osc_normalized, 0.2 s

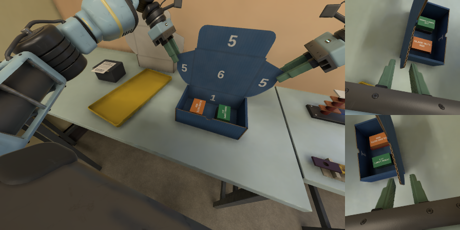R 674 -166 189, 0 57 -82, 100 -2 -1, 30. L 669 191 189, 1 -57 -82, -100 -4 2, 30. Base. Head 22 49. Camera 219 29 394, 61 24 -76, 37 -93 0

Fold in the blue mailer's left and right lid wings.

[-0.008, 0.033, -0.073, 0.011, 0.009, 0.014, 1.00, 0.013, -0.043, -0.069, 0.003, -0.001, -0.017, 1.00, 0.000, 0.000, 0.000, 0.000, 0.000]
